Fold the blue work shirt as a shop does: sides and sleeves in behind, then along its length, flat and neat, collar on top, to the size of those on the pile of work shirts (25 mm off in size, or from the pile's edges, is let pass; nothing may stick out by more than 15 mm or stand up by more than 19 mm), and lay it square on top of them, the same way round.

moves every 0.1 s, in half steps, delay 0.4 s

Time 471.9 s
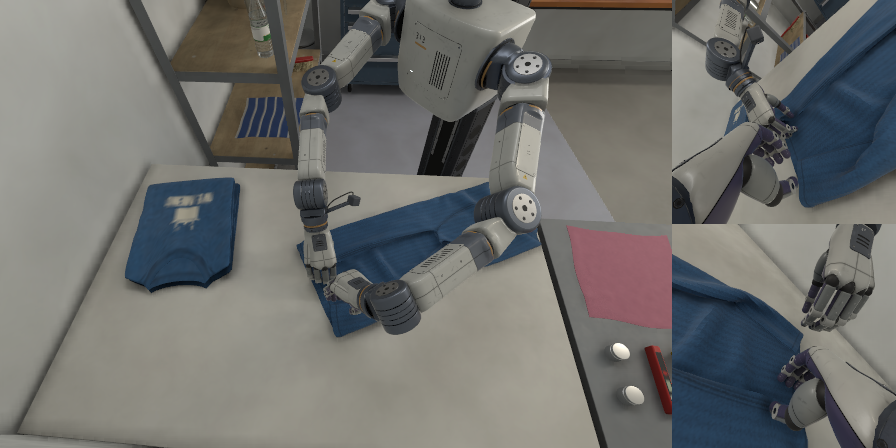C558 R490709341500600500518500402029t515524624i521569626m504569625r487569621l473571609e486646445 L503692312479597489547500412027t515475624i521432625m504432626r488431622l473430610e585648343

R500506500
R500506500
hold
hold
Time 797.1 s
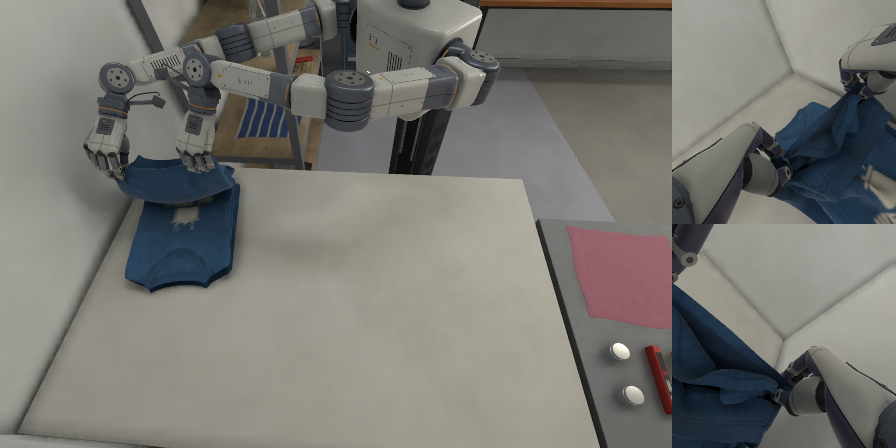C558 R359662386481595475498474404001t519540625i521557627m504554627r487548622l473549609e426630475 L409658391484598507525497597001t514458622i516441625m504443625r487448622l472446609e503612388

R501504494498500502500
hold
L500500502
hold
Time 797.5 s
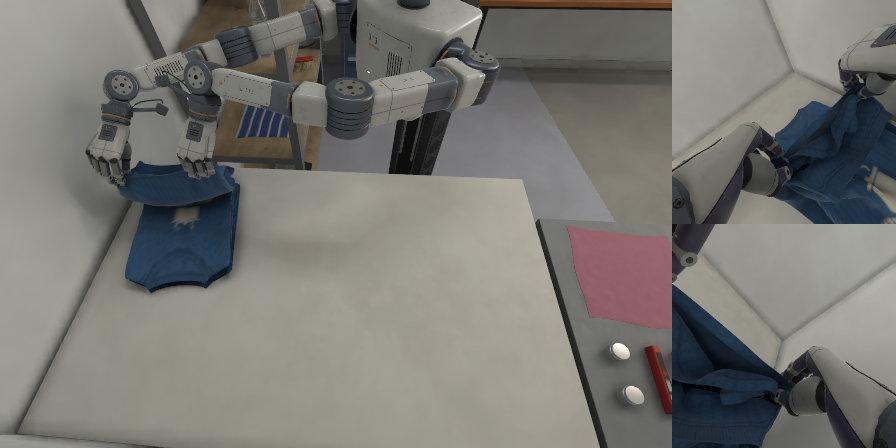C558 R360665383479594473497472404001t519540625i521557627m504554627r487548622l473549609e427632475 L409661388484598507525497597001t514458622i516441625m504443625r487448622l472446609e503616386

R500500500
hold
hold
hold
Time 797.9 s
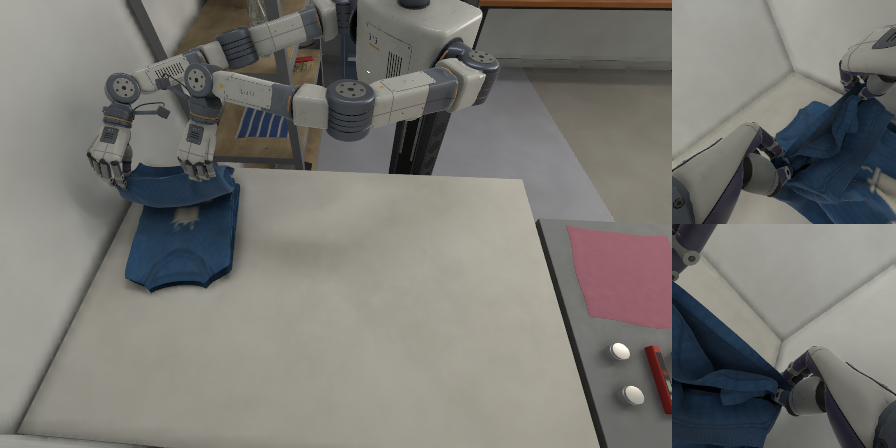C558 R360666382479594472497471404001t519540625i521557627m504554627r487548622l473549609e427633474 L409661388484598507525497597001t514458622i516441625m504443625r487448622l472446609e504616385

hold
R500502498496500499500 L500502498500502502500
R501506496494500499500 L501506494499502504500
R501510494490500500500 L504512489500504508500
R500512490486500499500 L505514487502506513500
R500516488482500498500 L506518483503508517500
R503518484478500498500 L506520481502508521500
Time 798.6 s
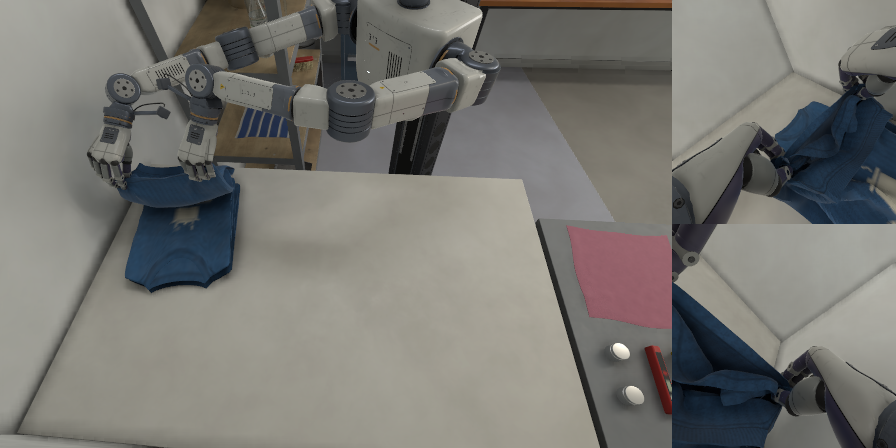C558 R360666382479593471497469405001t519540625i521557627m504554627r487548622l473549609e427633475 L409662387483598507526497597001t514458622i516441625m504443625r487448622l472446609e504616385

R501520484478502498500 L506522479502508521500
R501520486478502500500 L504522480502508521500
R500516488480500500500 L504520482502508519500
R500514490484500499500 L505518487503506515500
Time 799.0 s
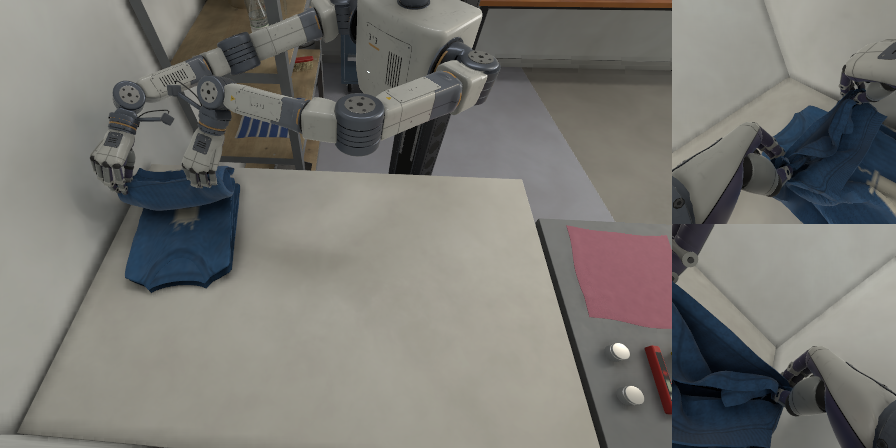C558 R360669379480589459496457410001t519540625i521557627m504555627r487548622l473549609e427640477 L410666384472595509531500595001t514458622i516441625m504443625r487448622l472446609e510619375

R502510490486500499500 L504512491502506511500
R501508494490500500500 L503508495500504508500
L501504496
hold
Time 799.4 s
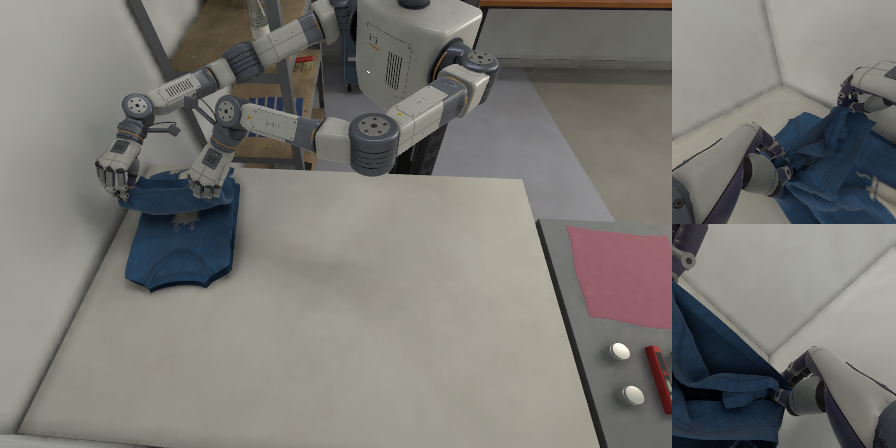C558 R360672376480583447495445416001t518540625i521557627m503555627r487548622l473549609e428645477 L410669380461591512536503593001t515458622i516441625m504443625r487448622l472446609e515623368

hold
hold
hold
hold
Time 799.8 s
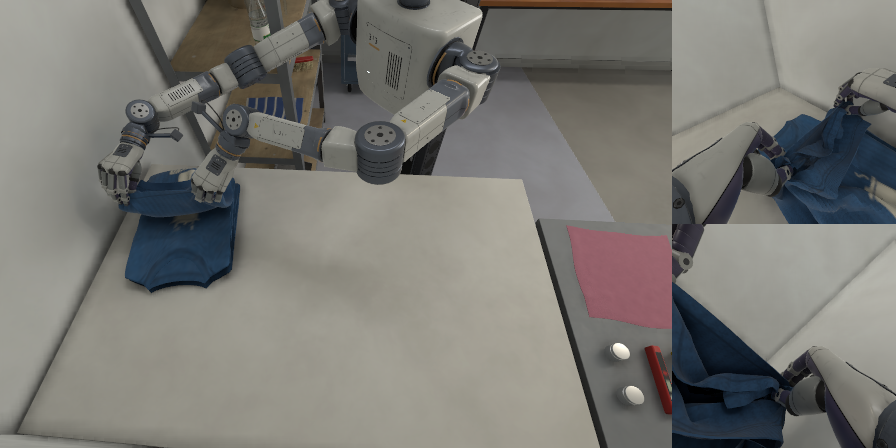C558 R360674375481580443495441419001t518540625i521557627m503555627r487548622l473549609e429647475 L410671379457589514538504592001t515458622i516441625m504443625r487448622l472446609e518625365

R497500504 L499500504 B500501501
R494500511500502500500 L494500509500502500500 B500501503
R491500516500504500500 L491500513 B499500506
R487500526500504500500 L488498520500504500500 B500499509
R482500537498504500500 L482498527500506500500 B500500512
R479500541500506500500 L478502530500506500500 B500500515
R476500546500508500500e483508552 L477502534500506500500e477494524 B500500517
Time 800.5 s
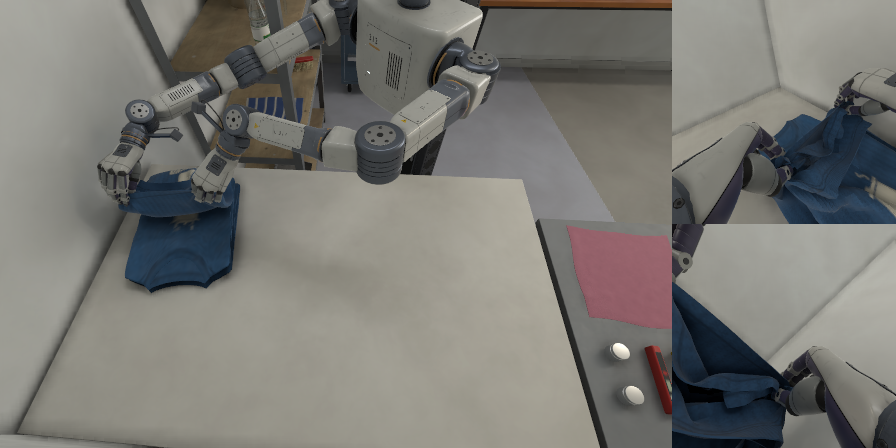C558 R360674375480580443495441419001t518540625i521557627m503555627r487548622l473549609e429648476 L410671379457589514538504592001t515458622i516441625m504443625r487448622l472446609e519626365

R475498552500508500500 L476500540500508500500 B500500519
R472500560498508500500 L471498541500508500500 B500500521
R469500561498508500500 L470500545500510500500 B500500522
R469500561500508500500 L468500545500510500500 B500500522
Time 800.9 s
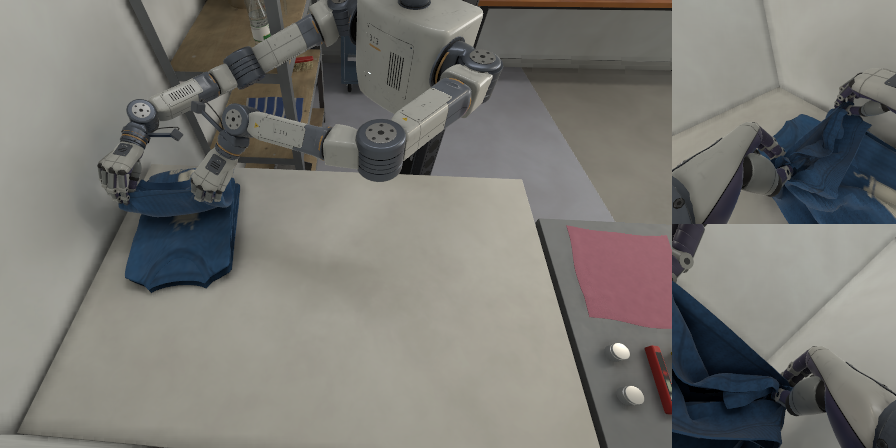C558 R360674375480580443495441419001t518540625i521557627m503555627r487548622l473549609e427650479 L410671380457589514538504592001t515458622i516441625m504443625r487448622l472446609e519626367

R469500561500508500500 L468500545500508500500 B500500522
R469500563500510498500 L470500547500508502500e471498531 B500500523
R469500561500510500500 L470500547500508502500 B500500522
R472500556500508500500 L471498541500508500500 B500500520
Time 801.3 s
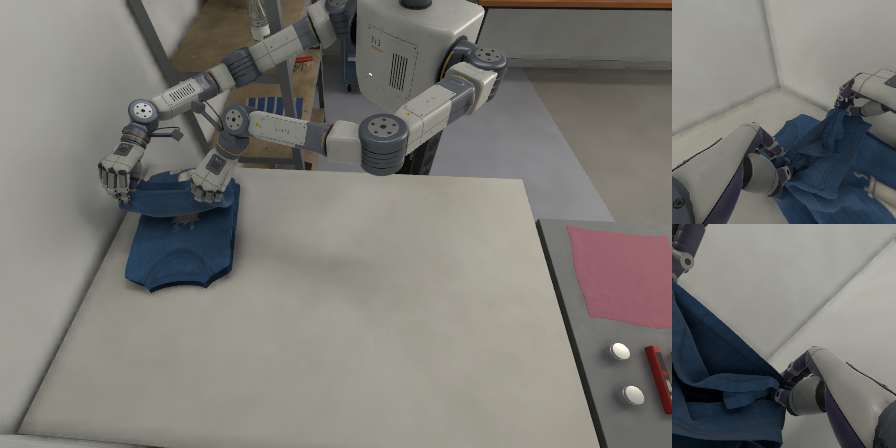C558 R360674375480579443495441420001t518541625i521557627m503555627r487548622l473549609e423652482 L410671380457589514538504592001t515458622i516441625m504443625r487448622l472446609e521626371

R474500550500506500500 L474500538500508500500 B500500519
R476500546500506500500 L477500534500508500500 B500500517
R479500541500506500500e492498539 L480500531500506500500 B500500515
R483500533500506500500 L485498523500504500500 B500500512
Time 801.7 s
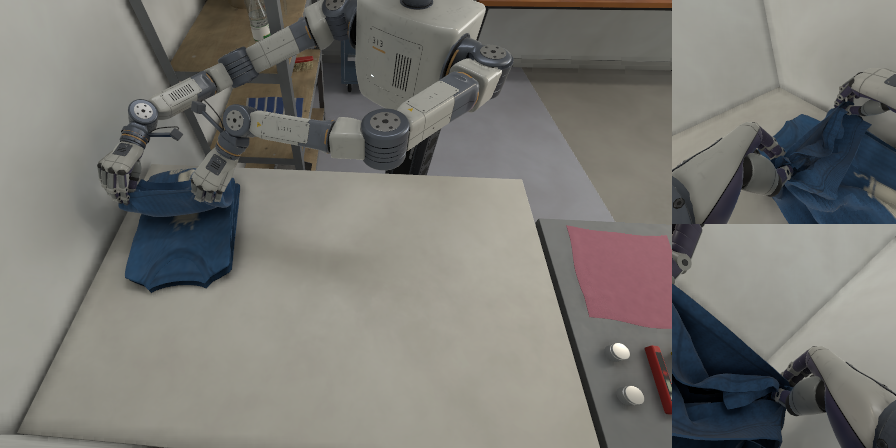C558 R360673375480580443495441419001t518541625i521557627m503555627r487548622l473549609e421653485 L410671380456589514538504592001t515458622i516441625m504443625r487448622l472446609e522626375

R487498524 L488498518 B500500509
R492500517500502500500e496500507 L492498511500502502500e492492509 B500500506
R496500509e498500508 L494502507 B500500503
hold
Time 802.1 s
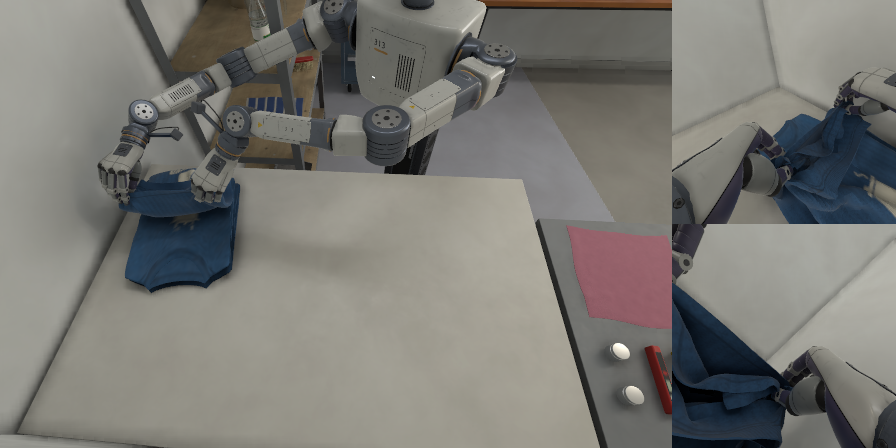C558 R360674375480580443495441419001t518541625i521557627m503555627r487548622l473549609e418653486 L410671380457589514538504592001t515458622i516441625m504443625r487448622l472446609e523627380

hold
hold
hold
hold
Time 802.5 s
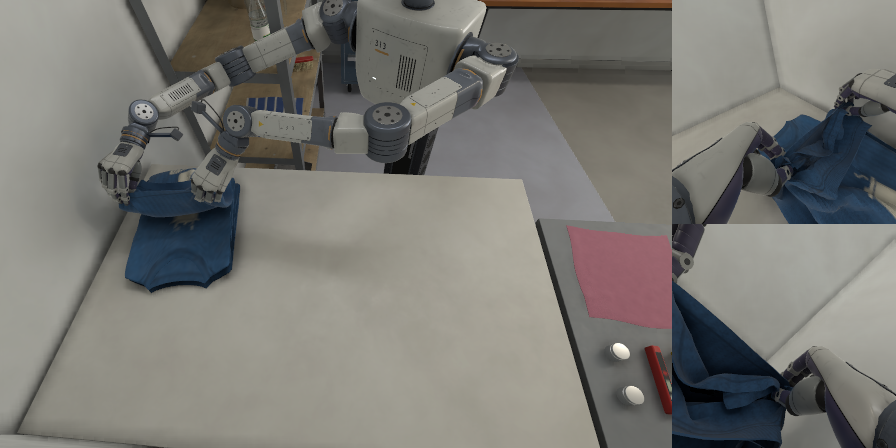C558 R360674375481580443495441419001t518541625i521557627m503555627r487548622l473549609e418653487 L410671380456589514538504592001t515458622i516441625m504443625r487448622l472446609e523627381

R500498500 L500498500
Re498504502 Le500504500
Re497508504 Le500508500
Re495512503 Le500512500
Re495514503 Le500512500
Re495518503 Le500516500
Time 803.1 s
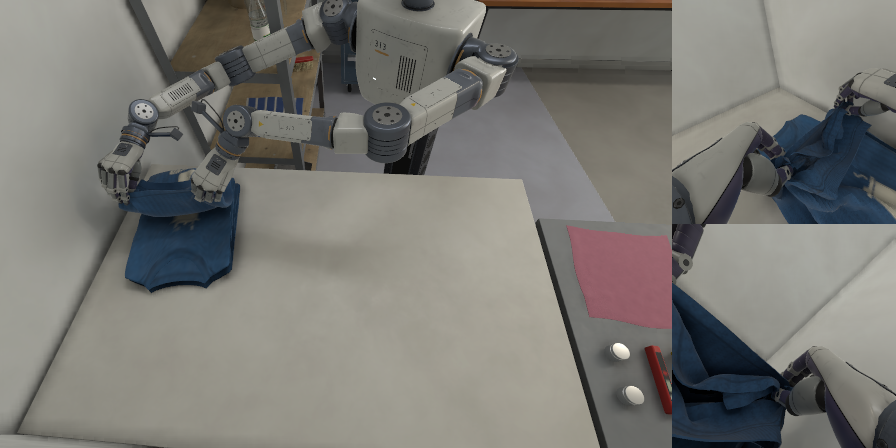C558 R360673375481580443495441419001t518541625i521557627m503555627r487548622l473549609e418654487 L410671380456589514538504592001t515458622i516441625m504443625r487448622l472446609e523627381

Re496518501 Le500516500
Re496518501 Le500516502
Re496518501 Le500518502
Re496520501 Le500518502
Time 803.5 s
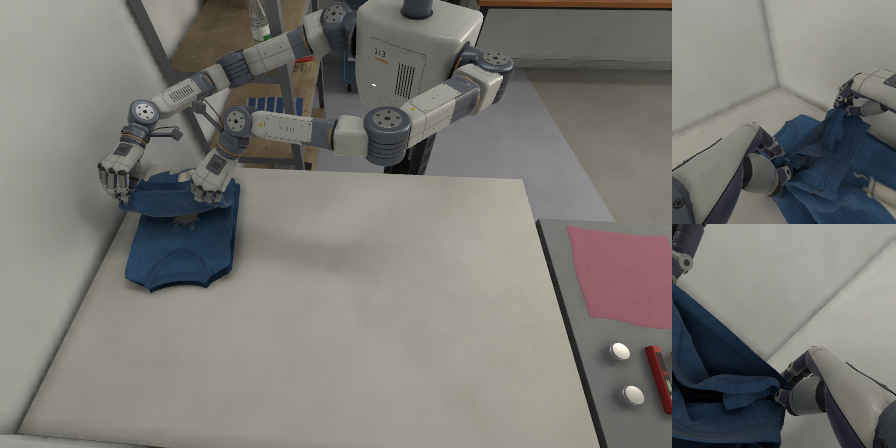C558 R360673375481580443495441419001t518541625i521557627m503555627r487548622l473549609e417657487 L410671380456589514538504592001t515458622i516441625m504443625r487448622l472446609e523630381

Re496520499 Le499518504
Re496520499 Le499518504
Re496520499 Le499520504
Re496522497 Le499520506
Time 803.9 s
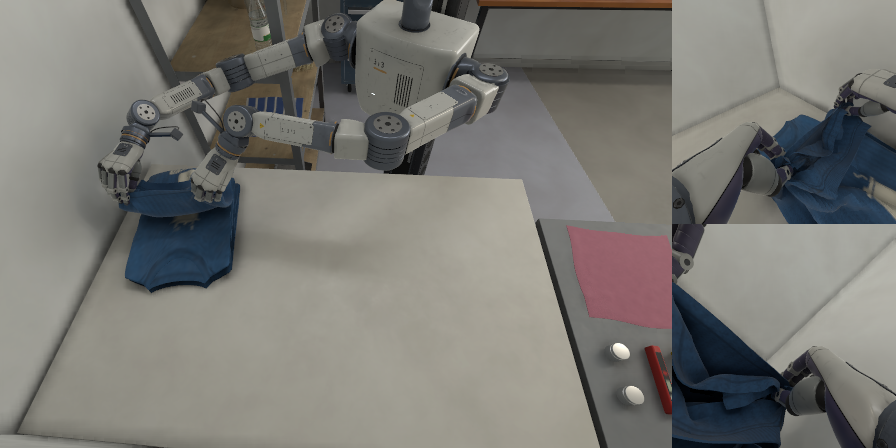C558 R360673375481580443495441419001t518541625i521558627m503555627r487548622l473549609e416660488 L410671380456589514538504592001t515458622i516441625m504443625r487448622l472446609e523633381

Re496520497 Le499518506
R500500500e498514498 L500500502e499514504
Re498510500 Le500508502
R500500500 L500502500
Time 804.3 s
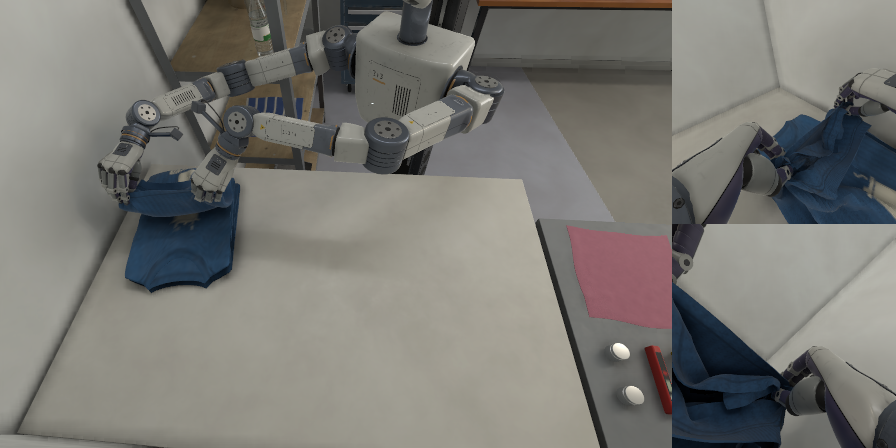C558 R360673375481580443495441419001t518541625i521558627m503555627r487548622l473549609e415664487 L410671380456589514538504592001t515458622i516441625m504443625r487448622l472446609e523637382

hold
hold
hold
hold
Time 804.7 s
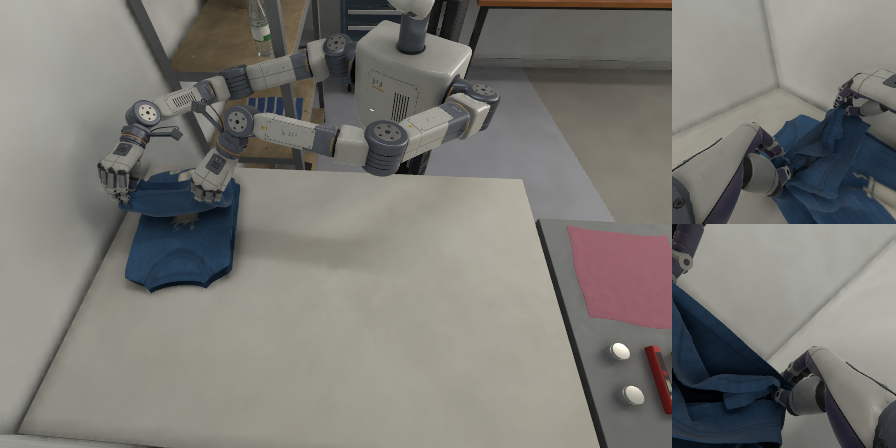C558 R360673375481580443495441419001t518541625i521558627m503555627r487548622l473549609e415668487 L410671380456589514538504592001t515458622i516441625m504443625r487448622l472446609e523640383

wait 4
R501502496502500500500 L501504496
R502506492504498499500 L502508492498500500500
R500508488504498499500 L502512488498498498500
R501510484506498499500 L501514486498498498500
R502510482506496499500 L501518484496498497500
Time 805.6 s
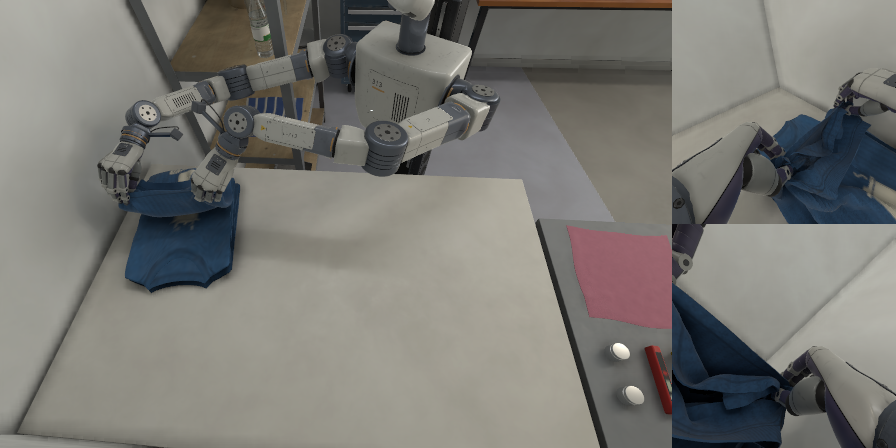C558 R360673375481580443495441419001t518541625i521558627m503555627r487548622l473549609e415668487 L410671380456589514538504592001t515458622i516441625m504443625r487448622l472446609e523640383

R502512478509496498500 L502520480495498497500
R502516472511496498500 L503524476495498497500
R502520468513494498500 L503526474496498497500
R503522466515494497500 L502530470495498495500
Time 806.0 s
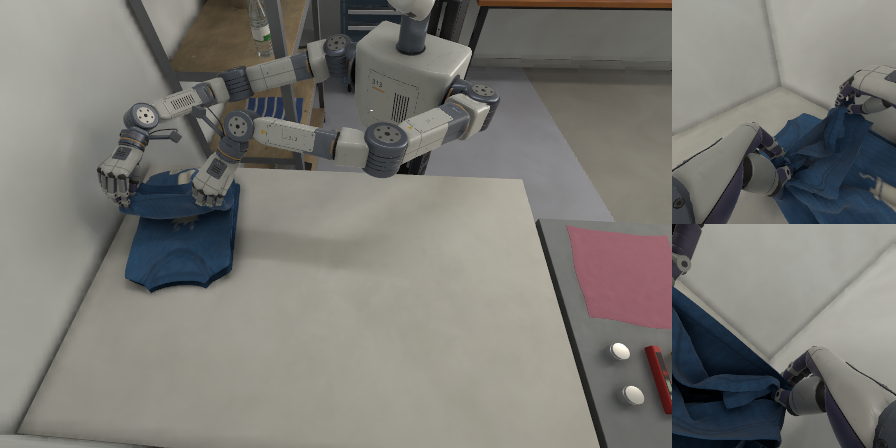C558 R360675373482582446496444417001t518541625i521558627m503555627r487548622l473549609e415667483 L410673378457589513537504593001t515458622i516441625m504443625r487448622l472446609e523641382

R503524464515494497500 L502532468495498495500
R503526464510496500500 L502530468495496497500
R503528466506500501500 L505528466495496497500
R502526468500504502500 L502528468495498497500
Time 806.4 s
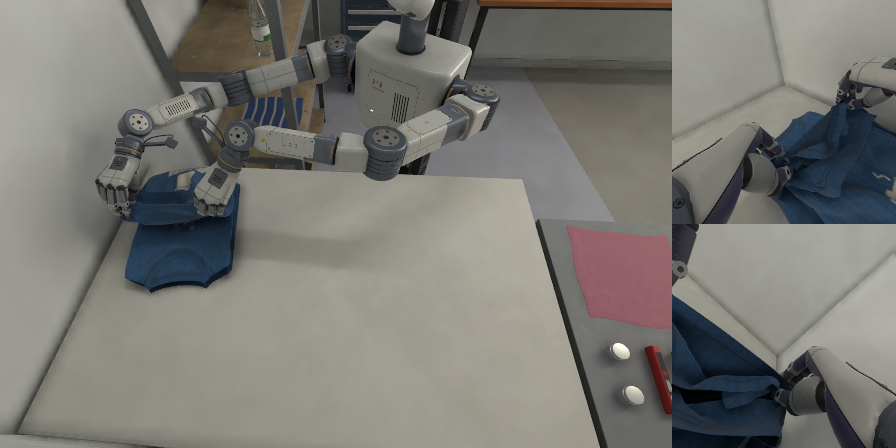C558 R361679368485586452498451413001t519541625i521558627m503555627r487548622l473549609e417664473 L411678373459591509536507593001t515458622i516441625m504443625r487448622l472446609e523644382

R504526470495506503500 L502526470495498497500
R503526474495506505500 L501524474
R503522476495506505500 L502520478496500499500
R504516478495504503500 L502516478496498499500m501511495
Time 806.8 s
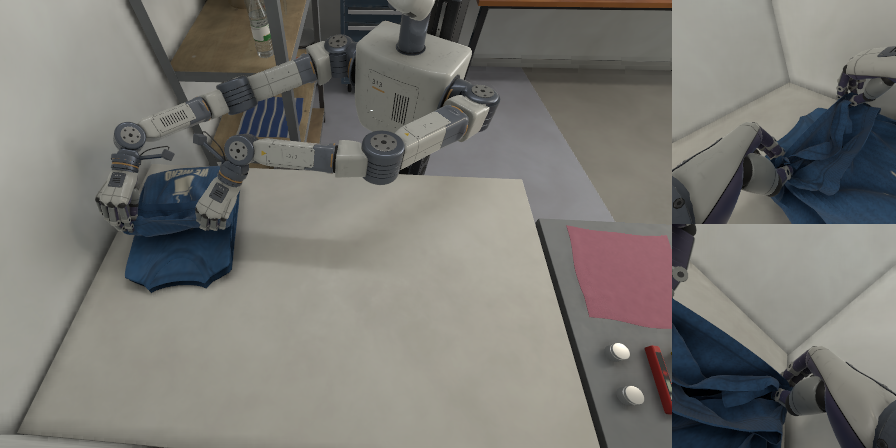C558 R362685360487590458500458409001t519541625i521557627m503555627r487548622l473549609e423660457 L412686364463593504534509593001t515457622i516441625m504443625r487448622l472446609e522648382

R504514482497504504500 L502512482
R500510488498504502500 L500510488498500500500
R502508490498502502500 L502510490
R501504494 L501506494498500500500
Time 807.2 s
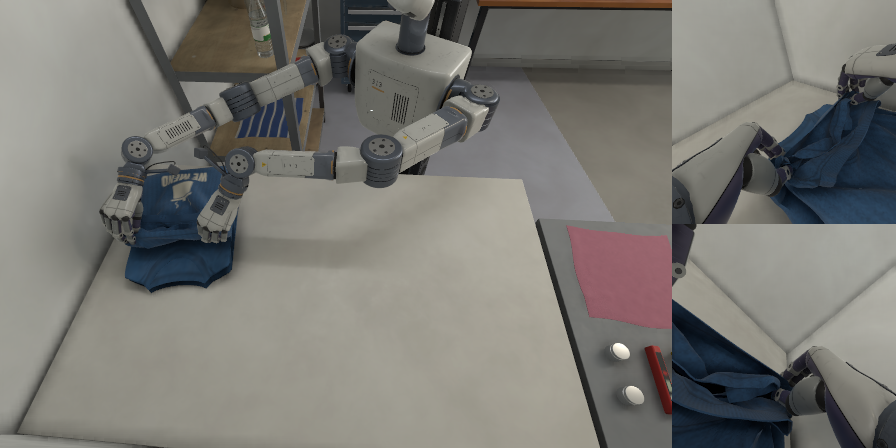C558 R362690355483588456498455411001t519541625i521557627m503555627r487548622l473549609e424663456 L412690359464593502534511593001t515457622i516441625m504443625r487448622l472446609e522650382

R501502496 L500502498
hold
R500500500
hold
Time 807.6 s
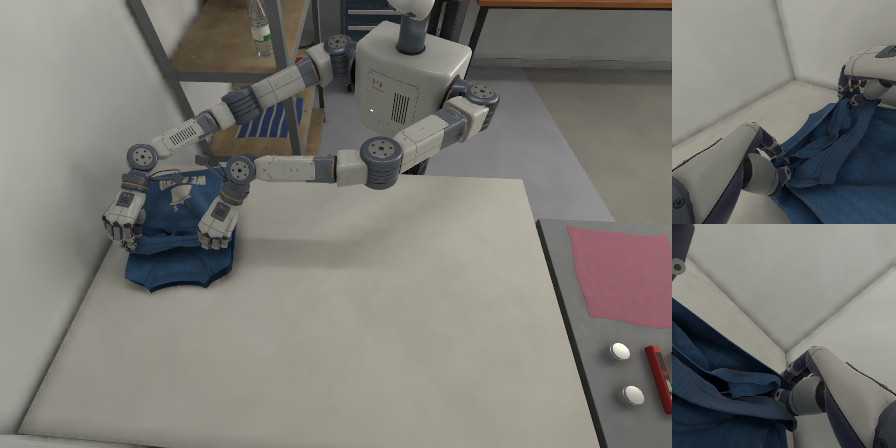C558 R363692351480587455496453412001t519541625i521558627m503555627r487548622l473549609e426665454 L413693356464593500534513593001t515457622i516441625m505443625r487448622l472446609e522652382

hold
hold
R498502500
hold
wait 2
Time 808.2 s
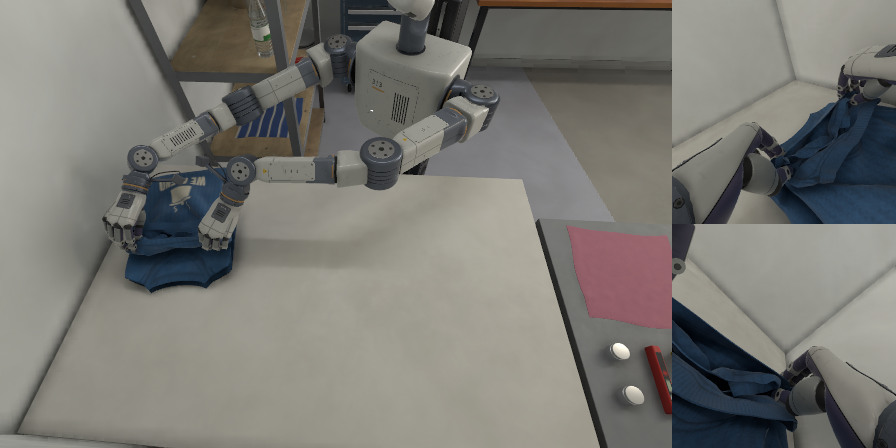C558 R363693351480587455496453412001t519541625i521558627m503555627r487548622l473549609e426665454 L413693356464593500534513593001t515457622i516441625m505443625r487448622l472446609e522652382

R500500500498500500500t502539478i498474488m501486492l499501500 Lt505470484i503523491m500510495r500499500l500499500
R498500500496500499500t500522489i499486494m501495495r500508501l499506501 L498502498t503484492i503514494m500503497r500494500l499494500
R498500500496500501500t497497498i500503498m501508499r500514501l499517501 L497504495t499507500i500498498m500493499r501489500l500491500
R498500498496502501500t497484500i500511499m501512499r499519500l500518500 L497504495500498502500t497517502i497490500m500489500r501485500l500488500
R498502498494502501500t497482500i500512499m501512499r501514500 L497504493t499519503i500489501m500489501r500488500
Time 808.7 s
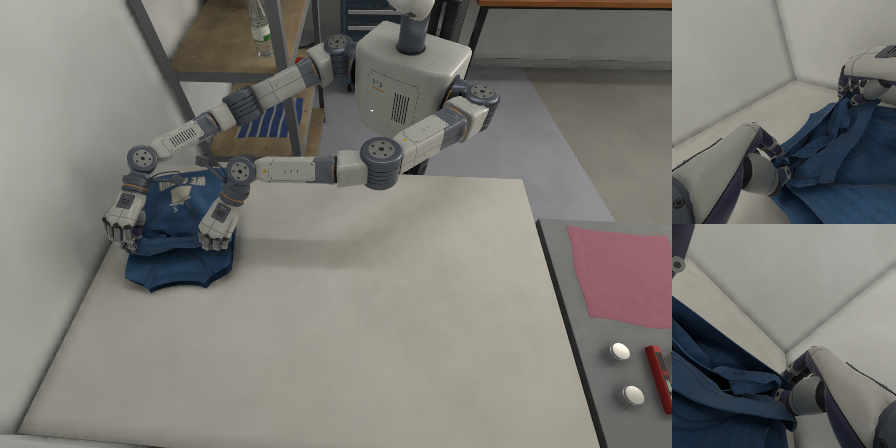C558 R362693351480587455496453412001t519541625i521558627m503555627r487548622l473549609e426664453 L413693356464593500534513593001t515457622i516441625m505443625r487448622l472446609e522652382

R499502496494502501500t498485500r501508499l501507499 L498504491499500504500i500492501m500494501l500492500
R499502494493500503500t499495500i500502500m500503500 L498506489t500505500i500498500m500499500
R500500490491500502500t500500501 L498506487498498502500t500501500
R498502487489502502500m500499500l500501500 L499504485497498504500t500499500
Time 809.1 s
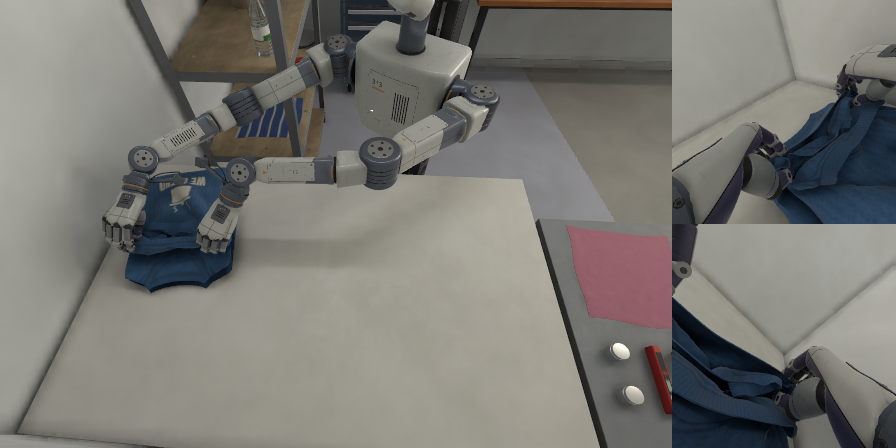C558 R362693351480586452496451413011t516536624i521562625m504563626r487561623l472564610e426666454 L412693355464593499533513593012t515464623i521438625m504436625r488437622l472437610e522652382

R498502487489504502500 L499504484
R501502484489506504500t500501500 L500506480498500502500
R504502480489506504500 L500504480496500501500
R502504480489506504500 L502502480494500501500
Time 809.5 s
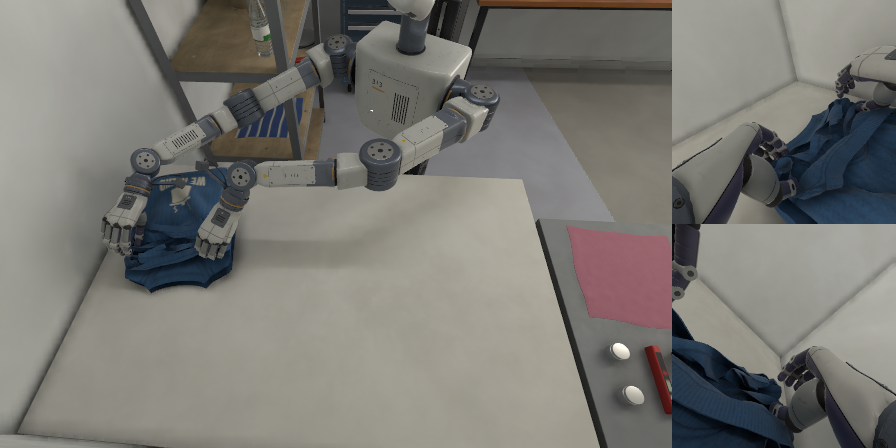C558 R362692349478582447496445417031t515524625i521569626m504570625r488569622l473571609e427668454 L412695353462592498532515594030t515476624i521431626m504431625r487430622l472429609e522653382

R502504480489506504500t500501499 L502502478
R504502482489506502500 L502504480496498499500
R503504484492506500500 L501502484
R501502486494504501500 L501500486498500500500
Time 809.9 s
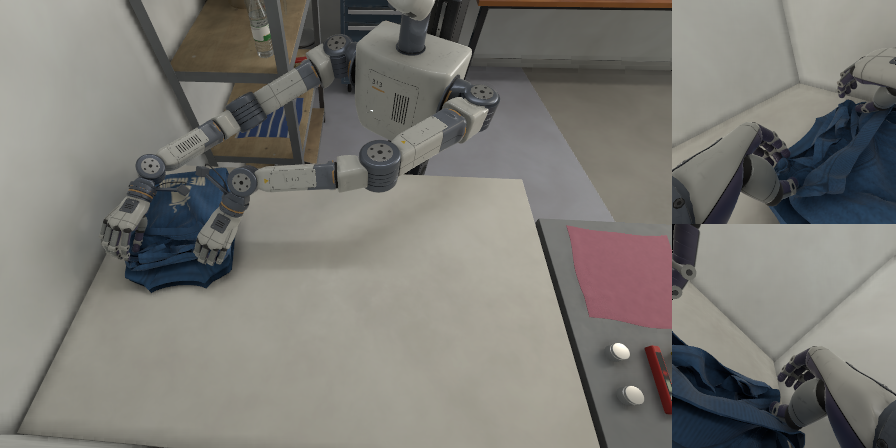C558 R362693346475578442494439421030t515524625i521569626m504569625r488569622l472571609e427671453 L411695349461592496532517593029t515475625i521431626m504431625r487430622l472429609e522654382

R502502488495504503500 L503500486498500500500
R502502492
R500502498
L500500500
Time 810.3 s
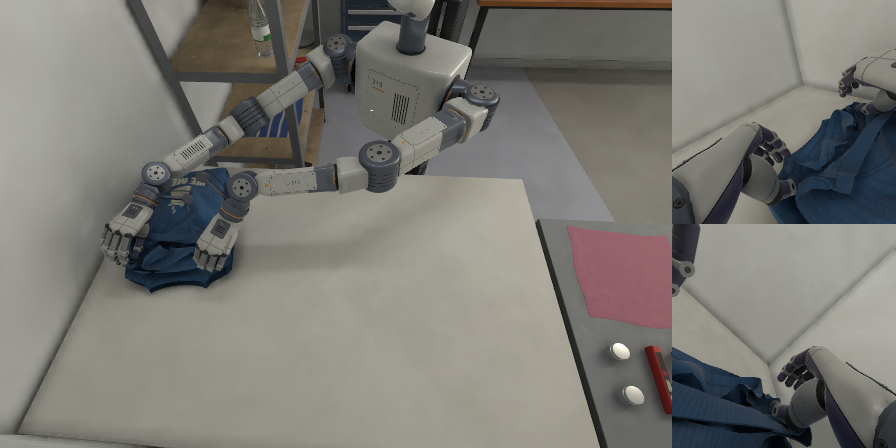C558 R362693342471573438492433426029t515525624i521569626m504569625r488569622l472571609e429673451 L412696345461592493531520593029t515475625i521431626m504431625r487430622l472429609e522655383

Rt500500501
hold
hold
hold
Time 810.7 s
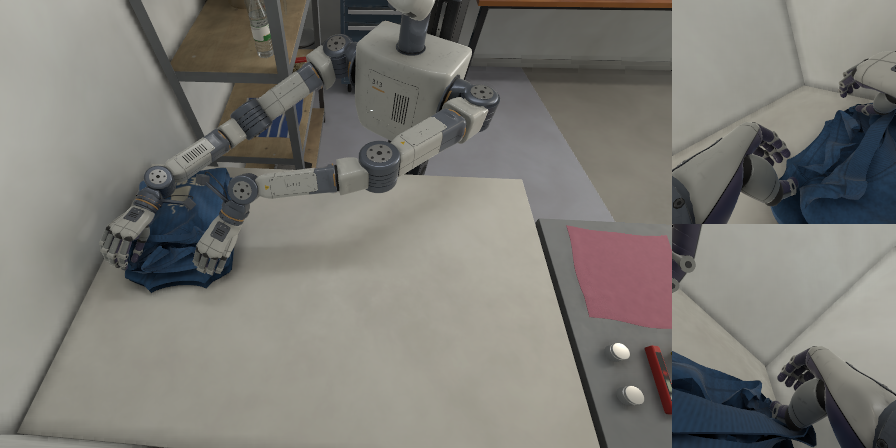C558 R363694340469571437492432427029t515525624i521569626m504569625r488569622l472571609e431674449 L412696343461592493531521593029t515475625i521431626m504431625r487430622l472429609e522655382

Lt500501500m500499500r500499500l500498500
R500494500500498498500t500491500i500509500m500509500r500509500l500509500 L500494500t500509500i500492500m500491500r500491500l500490500e500492498
R500488502 L500488502e500488498
R499484504500498498500 L500484502m500494500e502488500
R497484505502496498500 L499482504e504488501
R499480506502494498500 L499480506
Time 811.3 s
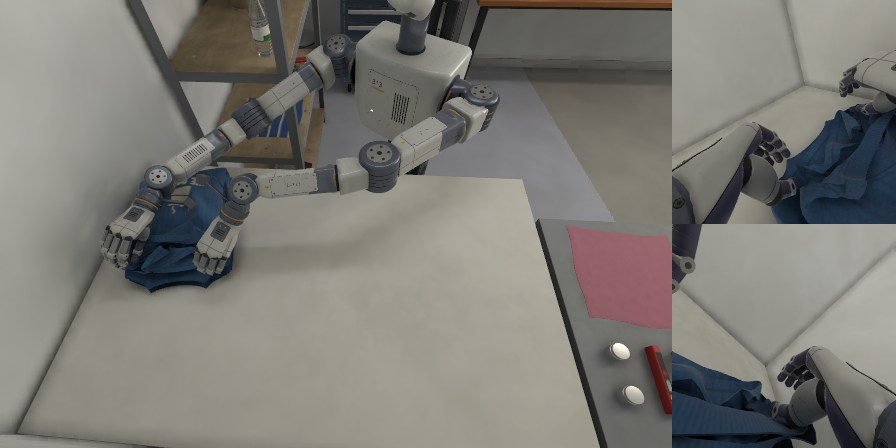C558 R363693340470571437492432427033t515523625i521571626m504571625r488571622l472574610e431673449 L412696343461592493531521593034t515478625i521429626m504428625r487428622l472426610e522654382

R499476506502494498500 L498476508
R498472510505496497500 L500472510502502502500
R499470514509496498500 L499470514
R499470516513494498500 L499470516502500500500
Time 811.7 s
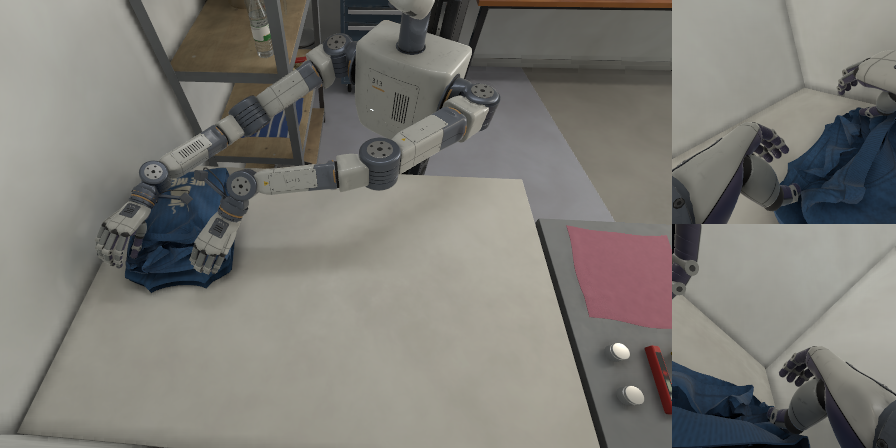C558 R362690341472572437493433426046t515516625i521578626m504578625r488578622l472580609e430671450 L412692344461592493531521593046t515484625i521423626m504422625r487421622l472419610e522652382

R496468518515494499500 L498470522504500501500
R496470522517496497500 L497472526506502501500
R497474524517496497500 L499474524
R497476524515496499500 L497476526504500501500
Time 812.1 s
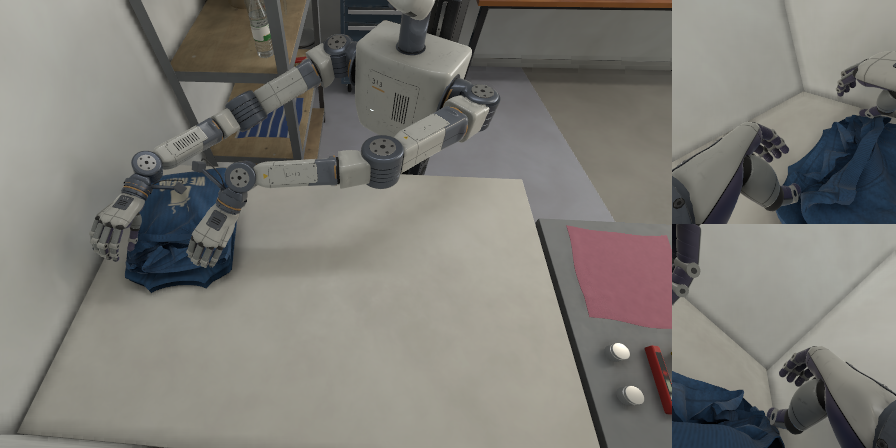C558 R362684343475576439494436423047t515516625i521578626m504578625r488578622l472580609e428668451 L412686346460591494532520593047t515484625i521423626m504422625r487421622l472419610e523650381

R497480524513496498500 L497478526504500501500
R498484520511498498500 L497484524
R498486518510498500500 L498486520502500500500
R499490516508498500500 L498488518
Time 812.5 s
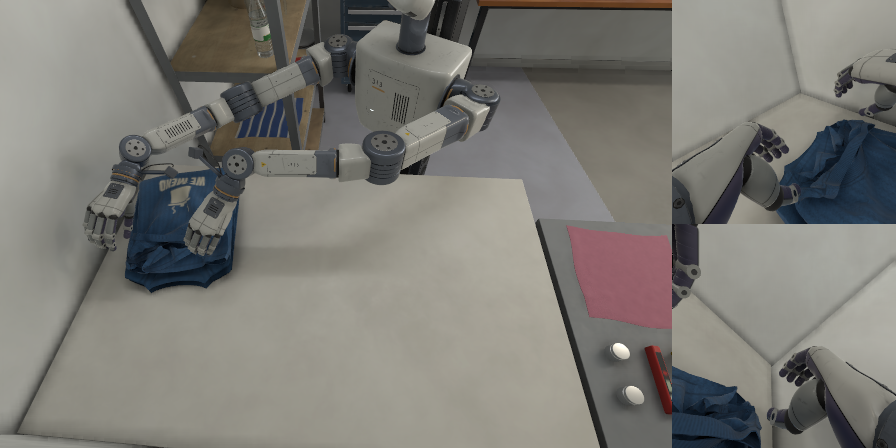C558 R362678348478583448496446416047t515516625i521578626m504578625r488578622l472580609e427660452 L412680351459591497532518593047t515484625i521423626m504422625r487421622l472419610e523646382

R497490514506498499500 L499490516502502502500
hold
R502498500 L500498500502500500500
hold
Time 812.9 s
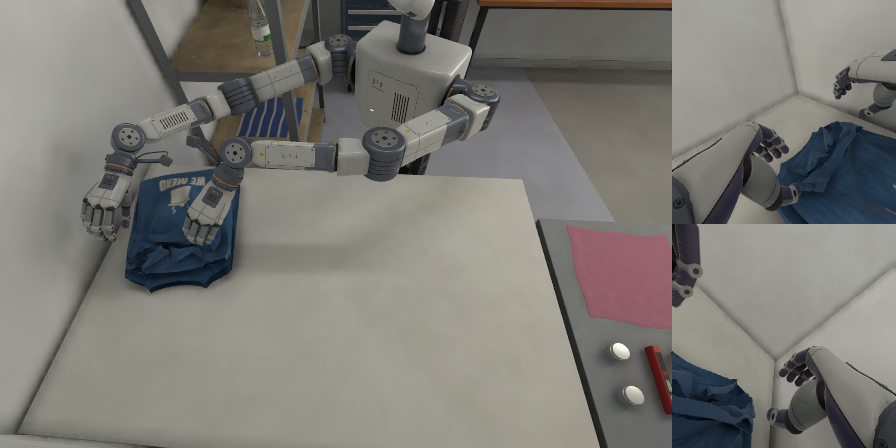C558 R361675353479587454498453412047t515516625i521578626m504578625r488578622l472580609e425656454 L411677356459591498532516593047t515484625i521423626m504422625r487421622l472419610e522644382

hold
Ri500499500m500499500 L500502502i500499500
R499502504t500491500i500509500m500509500r500509500l501507500 L499506506498502500500t500509500i500491500m500491500r500491500l501491500
R500506510 L496510509
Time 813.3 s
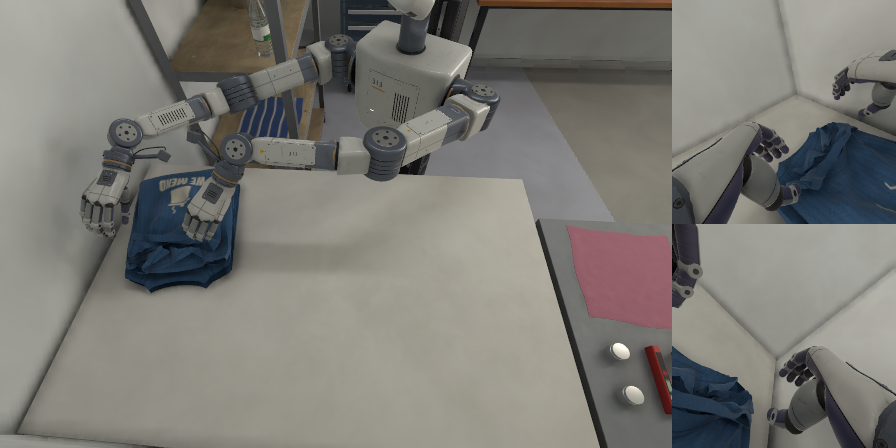C558 R361674354480588456498455411047t515516625i521578626m504578625r488578622l472580609e425655454 L411676358458591500532515593047t515484625i521423626m504422625r487421622l472419610e523644382

R499510516498500498500m500507500 L491512513498504502500
R498512518l500502500e483514531 L491514514497504504500e500500500
R501512516498498500500l499502500 L491518514495504503500
R503516517496498499500 L491520514495506503500
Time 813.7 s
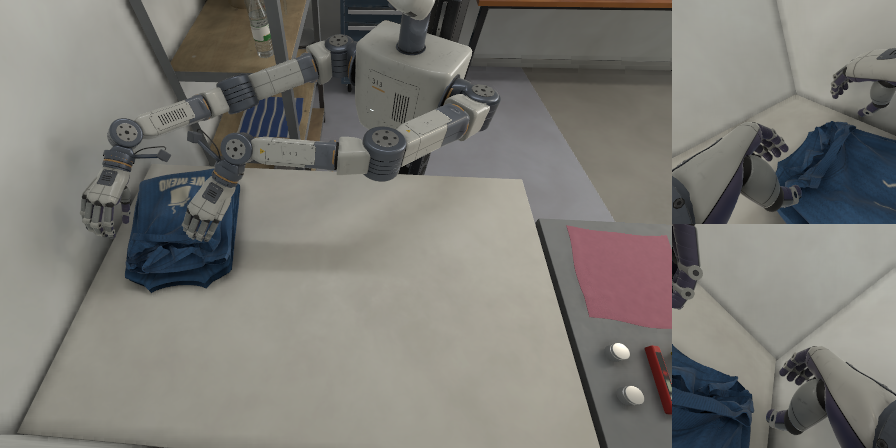C558 R361674355480588456498455411056t515512625i521583626m504583625r488583622l473585610e424655455 L411676359458591499533516593056t515489625i521417626m504417625r487416622l472413610e523644382

R501522516496498497500 L491526516495508503500l499498499
R499524514496498497500 L492530511495508503500
R500526508 L494532507495508503500
R501528506498498498500 L497530504495506503500l499496499
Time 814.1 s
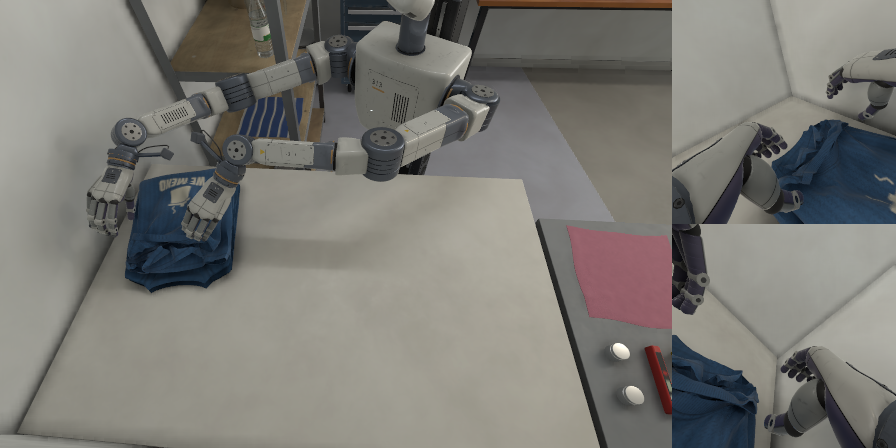C558 R361678359481587454498453412064t515507625i521587626m504586625r488587622l472589609e421660463 L408680362456590498536519591064t515493625i521414626m504413625r487413622l473412610e522645383

R500526500 L498528500e501524496
R499528496 L499526496l499497499e500530498
R499526494 L499524494l500501500
R499520494 L500520492l500501500
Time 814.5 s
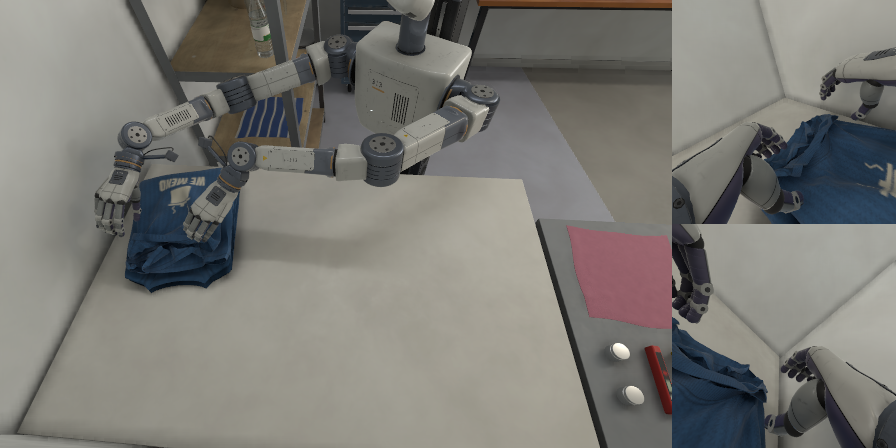C558 R361683361483586452499452413064t515507625i521587626m504586625r488587622l472589609e420664466 L407687364454589497541524588064t515493625i521414626m504413625r487413622l473413610e523649381

R502516492 L499516494
R502514492 L499512496
R501510496
R500504500 L500502498
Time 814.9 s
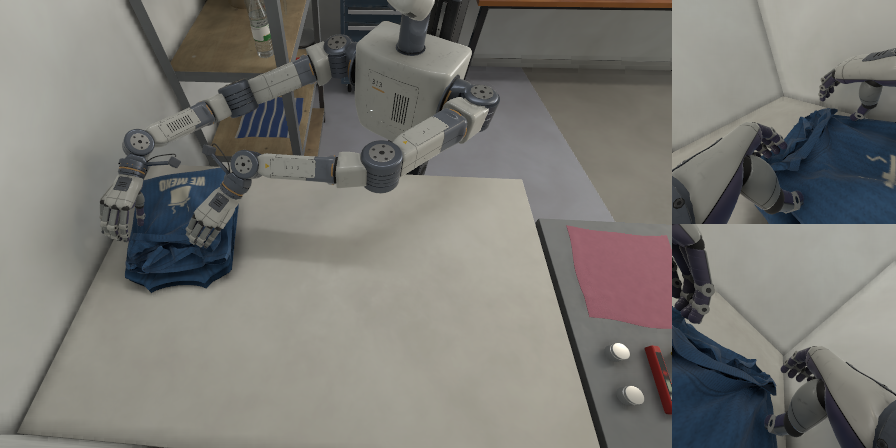C558 R361688360484586452499452412064t515507625i521587626m504586625r488587622l472589609e420666465 L407691363454589497541524588064t515493625i521414626m504413625r487413622l472411609e523653381

L500500500
hold
Rt500501500i500497500m500496500r500496500l500499500 Lt500497500i500503500m500504500r500503500l500503500
R499500496t500509500i500491500m500495500r500495500l500491500 L501500496t500488500i500511500m500512500r500512500l500512500
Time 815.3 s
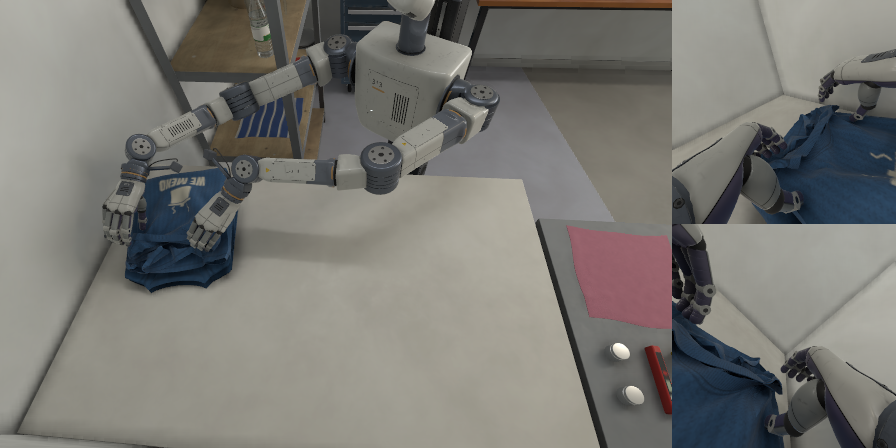C558 R361691359484586452499452412064t515507625i521587626m504586625r488587622l472589609e421667463 L407694362454589497541524588064t515493625i521414626m504413625r487413622l472411609e523655381

R500502492502500500500i500496500m500495500r500495500l500496500 L499502494i500511500r500512500
R502502488t500502500i500495500m500495500r500495500l500497499 L500502490t500497500i500501500m500501500r500506500l500505500
R502504488504500499500t500502500m500496500r500496500l500498500 L500504488t501486498i500507499m500504499r500506500l500505500
R499504485504502499500t500505499i500496500m500499500r500494500l500494500 L501504484t500500499i500502500m500501500r500503500l500502500
R500504482504502501500t500501500i500499500m500499500r500499500l500498500 L501504484t501488498i500509499m500506499r500505500l500505500
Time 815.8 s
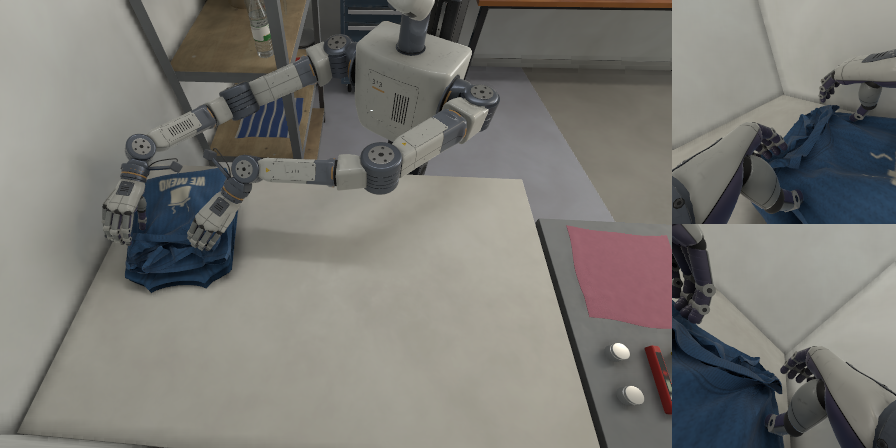C558 R361690359484586452499452412058t515510625i521583626m504583625r488584622l472585610e422667462 L407694362454589497541524588056t515489625i521418626m504418625r487417622l472417609e523655381

R499504484506500501500t500500499 L501504484t499503501i500499500m500501500r500499500l500498500
R501502486t500499500l500502500 L501504486r500498500
R504502489504500501500e528468455 L500502488
R504504493e528468461 L500502492t500502500
